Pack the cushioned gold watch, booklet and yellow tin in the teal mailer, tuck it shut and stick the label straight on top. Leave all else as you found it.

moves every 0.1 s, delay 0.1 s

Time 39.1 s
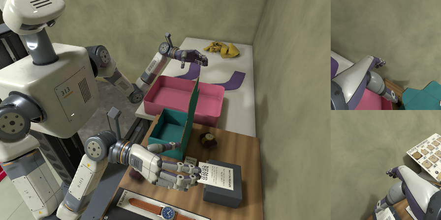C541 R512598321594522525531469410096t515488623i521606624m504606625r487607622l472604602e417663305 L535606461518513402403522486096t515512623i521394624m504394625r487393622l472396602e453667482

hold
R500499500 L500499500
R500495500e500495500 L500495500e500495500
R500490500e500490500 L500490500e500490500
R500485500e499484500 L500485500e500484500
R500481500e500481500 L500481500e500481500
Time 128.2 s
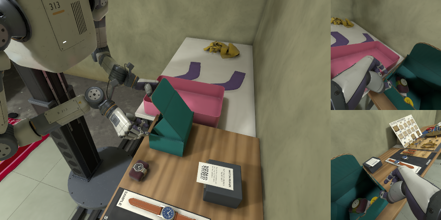C541 R482630374580558516521498402013t515527624i515567625m507543574r490540565l478539558e369614346 L496630418554558438424501435012t515473624i515433625m507457572r490459565l479461558e409611502

R482482489489498499500 L505488524506513499500t500496500i500505500r500500501l500500501
R487480498486497499500e494495491 L511488517507515498500t500496499i500504499
R492479505483497499500e500500498 L513490511508516498500t500499500i500502500
R495477510482497499500e504503504 L516490508508517497500t500495499i501506499m500500499r500500499l500500499
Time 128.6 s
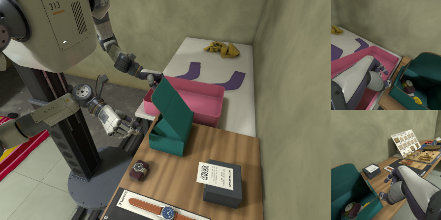C541 R473622370580559509524481405018t515523624i515570625m507543574r490540566l478539560e363610340 L497625428541564435412508453004t515467624i515439625m506457574r490459566l479461560e417602520

R496475513482497498500e504504507 L518491506508517497500t500502500i500499500m501500500r500501500l501500500
R496474514482497498500e505504507 L518490505509518497500t500495499i501505499m500500499r500500499l500500499
R496476514482497498500 L518490504509518497500t499502501i499497501m500500501r500500501l500500501
R498477514482497498500 L517490503508518496500
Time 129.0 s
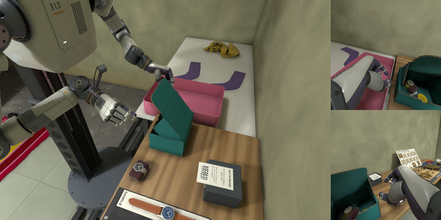C541 R472611374581558497527456414019t515523624i515570625m507543574r490540566l478539560e365612342 L504621431528570434404516477001t515465623i516442625m506457573r490460565l479461559e434592533

R499478515482497498500 L517492501508517497500t500503501
R501480515482497498500 L517493499508517497500i500499500
R503483515482496498500 L517493498508517497500
R506485515482496497500 L516494495507518495500
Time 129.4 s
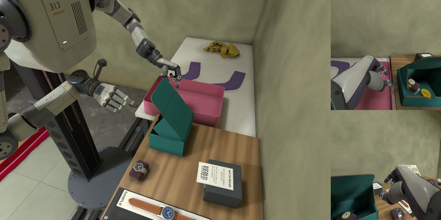C541 R471602380583554485529435430019t515523624i515570625m507543574r490540566l478539560e367613346 L511618431515577438403522504004t515467624i515439625m506457575r490460566l479461560e449579539

R507487515482496496500 L516495493506517494500
R508489516482497496500 L517496489504517492500
R509490516482497496500 L516496487503517491500
R510490516482496496500 L515498484503518491500
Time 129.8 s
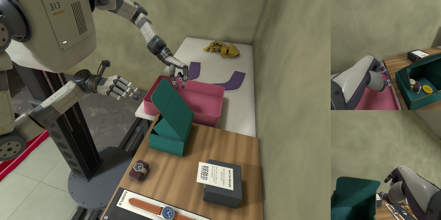C541 R474597386586545476529418451019t515523624i515570625m507543574r490540566l478539560e372615347 L517616427508580441409530529004t515468624i516439625m506457575r490460566l479461560e460571540

R510491515482496497500e518502496 L515499481503517492500
R511492516482496497500 L515500479503517492500
R513494516483497496500 L514500479503517492500
R515496518484497496500 L514500479503518491500
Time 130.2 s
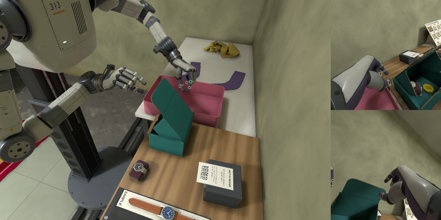C541 R479593393590533471526407475019t515523624i515570625m507543574r490540566l478539560e379616347 L523616420503582443424538552004t515468624i516439625m506457575r490460566l479461560e471568535

R516499518485497496500 L514500479503518491500
R511500512490498498500 L515500479503517491500
L514500479503517491500
R500500500500499500500 L513500478503517491500
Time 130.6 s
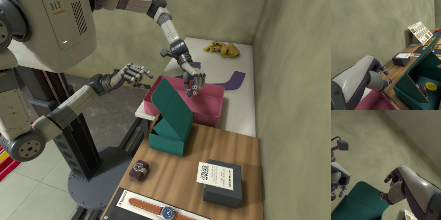C541 R484592398592524468523403493019t515523624i515570625m507543574r490540566l478539560e386617348 L529616411500584446444544570004t515468624i516439625m506457575r490460566l479461560e486558527

L512500479503517491500
L511502480504517492500e529471463
L508505480504517492500e524479463
L504509476502517492500
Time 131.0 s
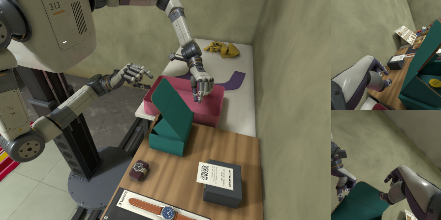C541 R484592398592524469523403492019t515523624i515570625m507543574r490540566l478539560e386617347 L534617403498587451469546583004t515468624i516439625m506457575r490460566l479461560e501545512

L499513471500515492500
L494518468499514493500
L489522468498513494500
L487524469498512494500
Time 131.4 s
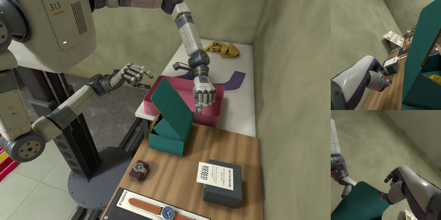C541 R484592398592524469523403492019t515523624i515570625m507543574r490540566l478539560e386617347 L533621392497587451490548587004t515468624i516439625m506457575r490460566l479461560e507545497

L486522471498511494500
L491514481499507496500
hold
L500500500500500500500
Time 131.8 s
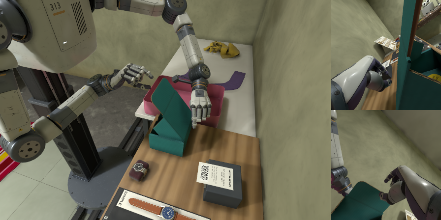C541 R484592398592524469523403492019t515523624i515570625m507543574r490540566l478539560e386617347 L528630381496587450507550586004t515468624i516439625m506457575r490460566l479461560e509552485

hold
R501499500t500504500i500496500
R506495498501500503500t500507499i500494499r500500499
R511493496502500506500t500505500i500496500r499500500 L500501500
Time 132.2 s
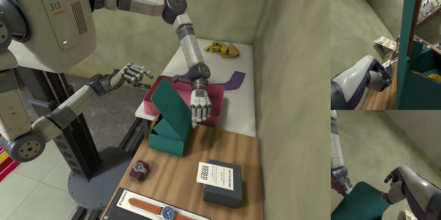C541 R484592398592524469523403492018t515524624i515570625m507543574r490540566l478539560e386617347 L528630381495586450507550586004t515468624i516439625m506457575r490460566l479461560e509552485

R513500496502500505500t500503499i500497499r499500500l501500500 L499504502
R512509497t501510498i502490498m500500498r500500498l501500498 L498508503500499500500
R512514496t500502500i500497500m499500500r501500500l501500500 L497509502
R511515496t501507498i501493498m500500498r500500498l500500498 L496508501
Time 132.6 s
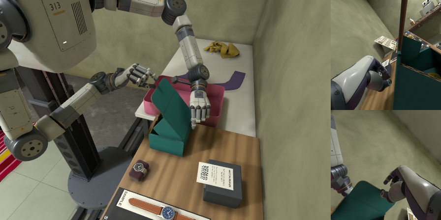C541 R490593397590530469528405490003t516533623i516561624m507543573r490540565l479540559e388618349 L528632382496586450507550586004t515468624i516439625m506457575r490460566l479461560e509554486

R509513496t499499501i499500501m500500501r500500501l500500501 L496506501
R506509497t499500501r500500501 L496503502
R503505499t499499502i499501502
R501502500t500502501i500498501
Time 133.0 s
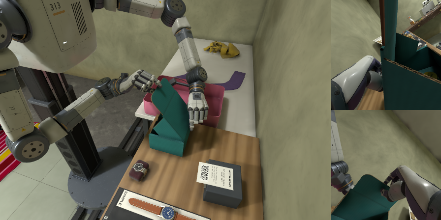C541 R493597395590530469528405490003t515534624i516560625m506543574r490540566l479539559e390618348 L526634382496587450506550586004t515467624i516439625m506457575r490460566l479461560e508556486

R501501500t500504500i500496500
Rt500505500i501494500
Rt500505500i501494500 L499500500
R499502501t500501500i500497500
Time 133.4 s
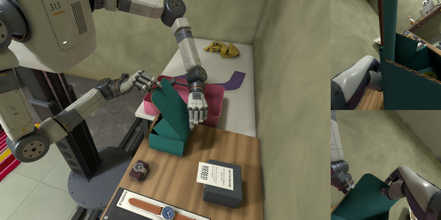C541 R493598395590530469528405490000t515537625i516557626m506543574r490540566l479539559e390618348 L526634382496587450506550586004t515467624i516439625m506457575r490460566l479461560e508556487

R494510502499499498500t501509497i502490496m500500499r500500499l500500499
R489518504498499496500t502517492i504481491m500500497r500500497l500500497
R485523505498500494500t502522490i504479489l501500497 Lt501501500
R485524506498500494500t502519492m500500497r500500497
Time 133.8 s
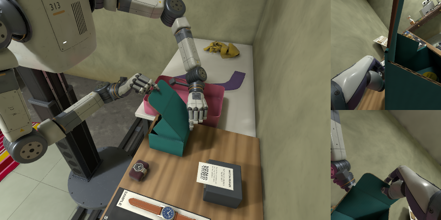C541 R490602396592526470525403492000t517540623i520554625m506544572r490540564l478540558e389617346 L526634382496587450507550586004t514467624i516439625m506457575r490460566l479461560e508556487

R485524506498500494500i500479490m500500497r500500497l501501498
R487523504498500494500m500500497l500500498 L499500500t502501500
R493521501498500494500m500500497r500500497l500500498
R501517498498500495500m500500497r500500497l500500498
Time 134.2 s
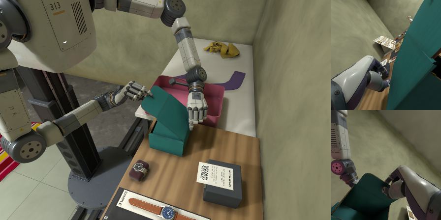C541 R484610399594517469516401494000t515542623i516554625m506544568r490540561l479540555e388617346 L526634382496586450507550586005t514468624i516439625m506457575r490460566l479461560e508556487

R506514497498500495500
R508514498498500494500t504517493m500500497r500501498l500501498 Lt505500501
R512512496497500492500 Lt508500501
R516510494497500491500 Lt510500501
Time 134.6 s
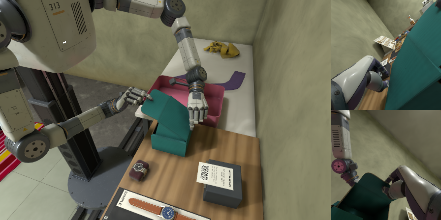C541 R484614398595508469508400497000t515543623i516554625m506544566r490540558l479540553e391617347 L526634382497587450507550586005t509468624i516439625m506457575r490460566l479461560e508556487

R518509493497501492500t503515494m500501498r499501499l500501499 Lt513501501
R518509493497501493500t502515494
R518509493497501494500 Lt516502501
R515508494498500495500t503517492i504479490r500501499 Lt517503501
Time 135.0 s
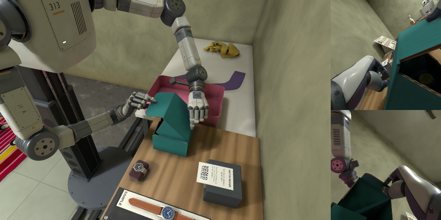C541 R489617397595495468495400501000t515543623i516555625m507545563r490541557l478542552e398618348 L527633382497586450507550586003t508466623i516439625m506457575r490460566l479461560e508555487

R510505496499500497500t503520491i504480491 L497503500t515504501
Lt512505502
Lt511506502
Lt511507502
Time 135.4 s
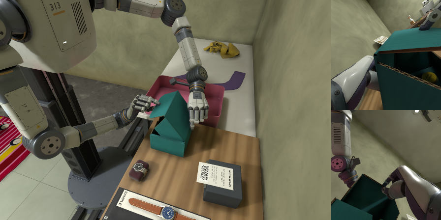C541 R492618396594489469489401503000t515540624i516554625m507545563r490542556l478542551e402617350 L527633382497586450507550586001t516464624i516439625m506457575r490460566l479461560e508555487

Rt502516493i503486494 Lt510508501
R504502497t501506498i501495498
R506503496500501502500t500499500i500501500 Lt509509501
R505505496501501506500t500496500i499502500 Lt509509502
R503505498503501510500t500495500i499504500 Lt508509502
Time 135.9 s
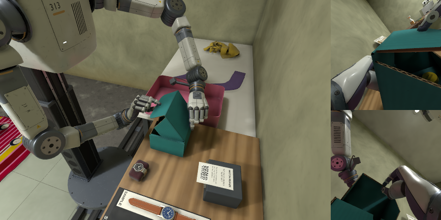C541 R493619395594489468490401503000t515539624i517556625m507545563r490542556l478542551e402617350 L527633382497586450507550586002t517465624i516439625m506457575r490460566l479461560e508555487

R502505498505500513500t500482500i499516499m500499505r500500503l501498502 L497503501t507509502
R502505499505500514500t500467499i499530498m500499504r500499504l500499503 Lt506509502
R501505499505500516500t500473500i500533497m500499508r500498507l500498506 Lt505509502
R500504499506500517500t500485500i501526497m500500506 Lt503509502
